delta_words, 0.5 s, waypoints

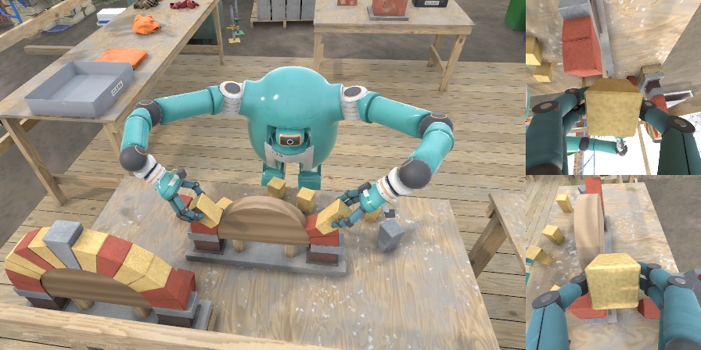R -212 744 675, 69 71 -14, -17 -3 -98, 51, tips 0 -34 145, 12 34 146, -12 34 147. L 179 726 615, -68 72 9, -27 -14 -95, 51, tips 0 33 145, 12 -34 146, -12 -34 146. Base. Camera 1795, -3 68 74, 100 4 0

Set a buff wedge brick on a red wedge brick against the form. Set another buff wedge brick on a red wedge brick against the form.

R right 3 down 24 away 51 ccw 1 tipright 9 close 15t500531489i500474493m500474494 L left 33 down 47 away 59 tipaway 10 ccw 7 tipleft 10 close 15t500469489i500525494m500525494 B500500500
